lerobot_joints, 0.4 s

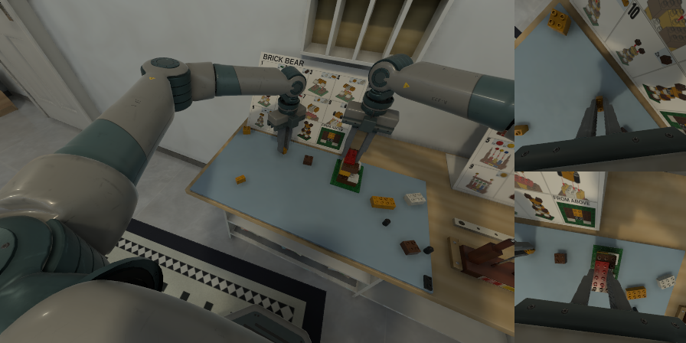R joints 94 13 -98 74 -84 84 59, 693 -28 107, 0 1 -100, 2 -100 -1, 31. L joints 87 30 -98 76 90 -81 -75, 711 207 29, 0 0 -100, 85 -52 0, 14. Torso joints 574. Camera 124 34 577, 60 29 -75, 43 -90 0
{"right_j1.pos": 94.1, "right_j2.pos": 13.0, "right_j3.pos": -97.9, "right_j4.pos": 73.6, "right_j5.pos": -84.2, "right_j6.pos": 84.0, "right_j7.pos": 59.1, "right_grip.pos": 24, "left_j1.pos": 87.1, "left_j2.pos": 29.7, "left_j3.pos": -97.7, "left_j4.pos": 75.9, "left_j5.pos": 89.8, "left_j6.pos": -80.7, "left_j7.pos": -75.1, "left_grip.pos": 11, "t1.pos": 574.3}

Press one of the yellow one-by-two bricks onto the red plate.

{"right_j1.pos": 94.3, "right_j2.pos": 12.9, "right_j3.pos": -97.9, "right_j4.pos": 73.4, "right_j5.pos": -83.8, "right_j6.pos": 84.6, "right_j7.pos": 59.1, "right_grip.pos": 34, "left_j1.pos": 87.0, "left_j2.pos": 29.7, "left_j3.pos": -97.7, "left_j4.pos": 75.9, "left_j5.pos": 89.7, "left_j6.pos": -80.6, "left_j7.pos": -75.2, "left_grip.pos": 0, "t1.pos": 573.5}
